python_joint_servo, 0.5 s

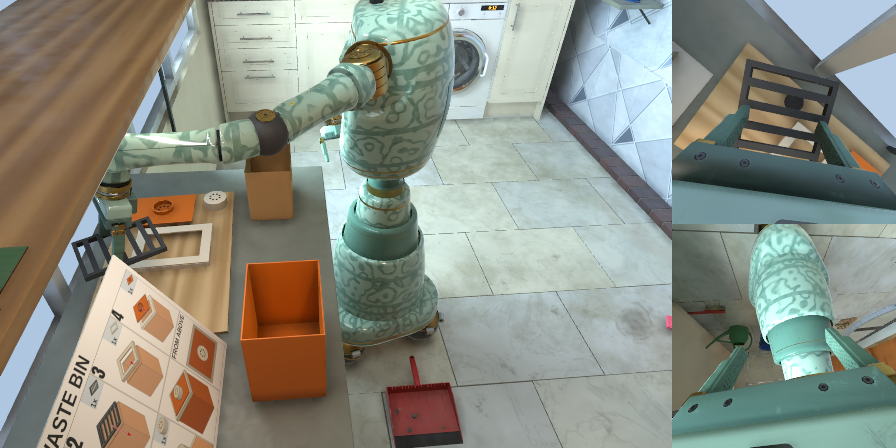R joints 10 60 -58 97 -105 63 -127, 189 -255 689, -33 55 -77, -87 -50 1, 110. L joints 84 63 -69 42 -135 91 -4, 529 680 1004, 21 20 -96, 69 -72 0, 92. Torso joints 345. Base. Camera -53 1333 1672, 13 -76 -64, -99 -17 1
right.servo_j([0.179, 1.042, -1.006, 1.689, -1.827, 1.107, -2.212])
right.gripper.move(0.110)
left.servo_j([1.465, 1.091, -1.201, 0.738, -2.355, 1.596, -0.071])
left.gripper.move(0.092)
torso.move(0.345)
base.move(0.000, 0.000, 0.000)

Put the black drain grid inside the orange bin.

left.servo_j([1.637, 1.168, -1.303, 1.195, -2.615, 2.015, 0.446])
left.gripper.move(0.110)
